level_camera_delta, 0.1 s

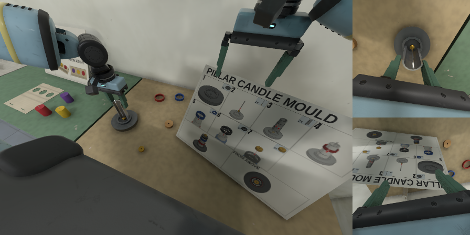R 169 161 273, 0 100 0, -92 0 38, 110. L -240 345 364, 0 100 1, -96 0 28, 48. Camera 451, 0 77 64, 100 0 0

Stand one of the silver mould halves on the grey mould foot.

R500500500 L500500500500500500507
